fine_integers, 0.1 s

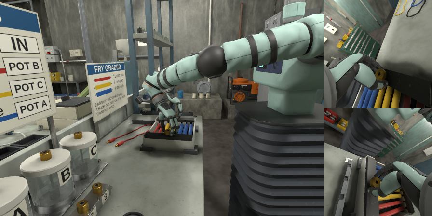R 445 -124 960, 0 1 -100, -72 69 1, 32, tips 13 16 105, 18 60 105, 4 61 105. L 478 82 957, 0 0 -100, 71 -70 0, 34, tips 12 -15 104, 18 -62 106, 3 -61 105. Base. Camera 460 731 1229, 6 -96 -26, -100 -5 -4
44454,-12434,96016,-12355,28823,126,3183,1345,1611,10468,1772,6016,10548,350,6092,10526,47816,8201,95728,28976,12088,55,3432,1180,-1474,10430,1803,-6212,10579,345,-6122,10526,0,0,0

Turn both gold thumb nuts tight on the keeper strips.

44401,-12390,96040,-19156,24887,-17,3247,1361,1554,10467,1769,6045,10546,352,6137,10524,47699,8173,95747,25365,18541,53,3315,1242,-1614,10430,1755,-6245,10533,345,-6211,10556,0,-4,1
